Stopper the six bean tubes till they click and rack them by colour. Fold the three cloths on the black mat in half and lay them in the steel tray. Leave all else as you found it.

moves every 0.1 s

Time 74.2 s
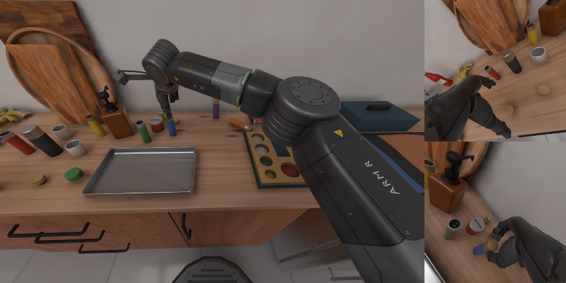C545 R458575365500600500462500593032t515523624i524569625m506570625r490543557l478541552e538536306 L338576301501600499526499403096t515512623i524395624m506394625r490460567l479461560e366553208 E500537

R501488499r500498506l500498505
R501486499r500500504l500499504
R501485498i500501500m500501500r500501503l500500502
R501485498r500500502l501500502
R501489499
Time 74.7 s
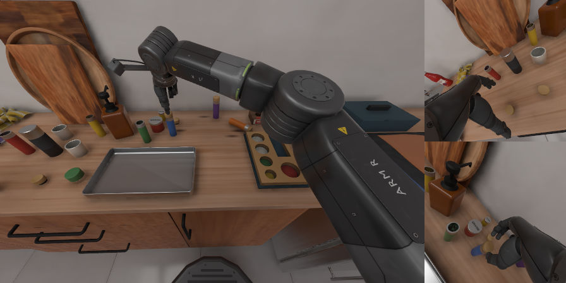C545 R458569365500600500462500593038t515520624i524573625m507573625r490542563l478540557e537533305 L338576301501600499526499403096t515512623i524395624m506394625r490460567l479461560e366553208 E500537

R501493499r500499501
R501496499r500499501l500500501
Rr500499501l500500501
Rr500499501
Rr500500501
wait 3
R502499498
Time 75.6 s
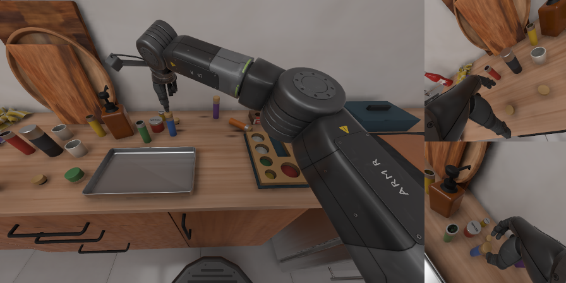C545 R458567365500600500462500593038t515520624i524574625m507574625r490540566l479539559e536533304 L338576301501600499526499403096t515512623i524395624m506394625r490460567l479461560e366553208 E500537

hold
hold
hold
hold
Rt515505500i500511500m500505502r500500501
Rt540526492i502532496m500521503r499500517l500499506
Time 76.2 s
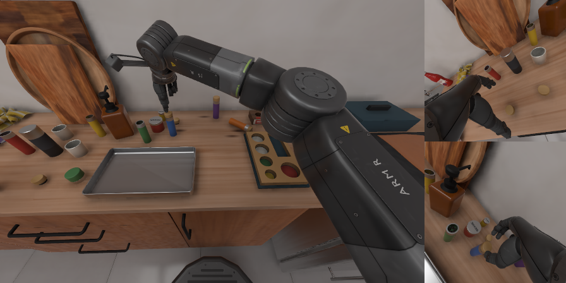C545 R458567365500600500462500593041t526523625i524581626m507577627r490540567l479539559e537533304 L338576301501600499526499403096t515512623i524395624m506394625r490460567l479461560e366553208 E500537

Rt550547477i502551486m499555495r496526548l496507530
Rt534561461i502553475m498567479r493578545l487542544
Rt499560457i500531481m498550475r494597513l479575522
Rt487538472i500512489r496573482l486572494
Rt492513489i500504496m499505496r500522488l495531489
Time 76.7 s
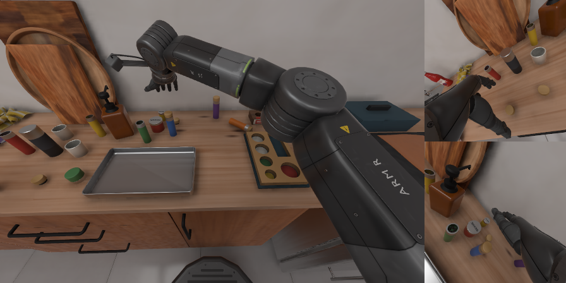C545 R458567365500600500462500593028t561601575i526639602m505651605r483639604l459615593e537533304 L338576301501600499526499403096t515512623i524395624m506394625r490460567l479461560e366553208 E500537

Rt500498502i497493507m499492507r500503498l500508494
Rt498485511i491463524m499455522r501475514l501494504
Rt487472514i491430526m500411504r504432511l507461511
Rt475462507i496424512m502410465r506410475l515429491
Rt467461495i499451501m503446449r505436450l515436465
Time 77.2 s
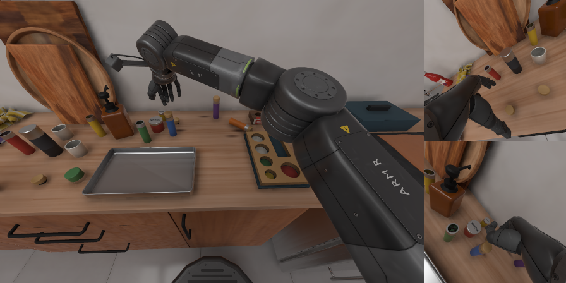C545 R458567365500600500462500593000t541568589i517562628m505549596r488550599l465551594e537533304 L338576301501600499526499403096t515512623i524395624m506394625r490460567l479461560e366553208 E500537

Rt477471492i500481497r503475458l519472459
Rt487484496i500495499l506495478
Rt494495497i501496499m500500497r500499493l501500493
Ri500496499r500500495l500500497
Rt498499498i500496499
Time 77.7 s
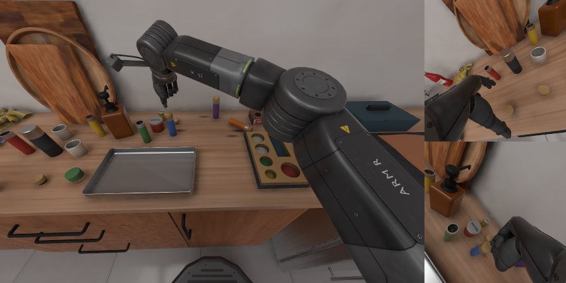C545 R458567365500600500462500593000t522545582i517550625m506544575r490540566l478539560e537533304 L338576301501600499526499403096t515512623i524395624m506394625r490460567l479461560e366553208 E500537

hold
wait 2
R502500499
R502502499
R502504500
R502505500
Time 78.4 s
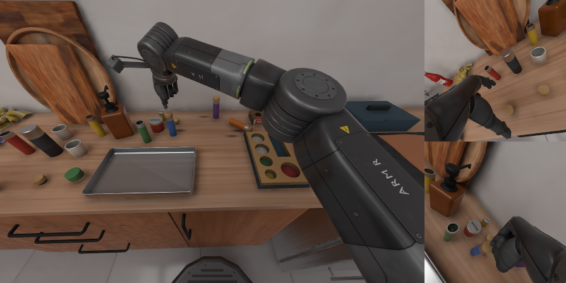C545 R458568365500600500462500593000t521544580i517548625m506544574r490540566l478539560e537533305 L338576301501600499526499403096t515512623i524395624m506394625r490460567l479461560e366553208 E500537

R503506500
R503506499
R502506499
R501505499
R501506499
